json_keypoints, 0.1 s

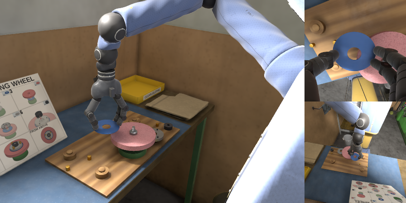R 692 -34 155, 1 -1 -100, -24 -97 1, 71, tips 0 -46 177, 15 48 178, -15 45 179. Base. Camera 55 510 632, 56 -72 -42, -76 -64 7
{"arm": {"points": [691.0, -33.4, 274.8, 702.7, 9.5, 154.5, 680.5, -78.3, 155.1], "thumb": [0.0, -46.4, 176.7], "index": [15.2, 48.0, 178.1], "middle": [-15.2, 45.3, 178.6]}, "base": [0.0, 0.0, 0.000]}

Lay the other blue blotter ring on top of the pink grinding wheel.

{"arm": {"points": [661.6, -76.3, 282.5, 676.3, -43.0, 162.0, 645.8, -112.7, 163.0], "thumb": [0.0, -43.0, 176.5], "index": [15.2, 47.8, 178.1], "middle": [-15.2, 40.8, 178.2]}}
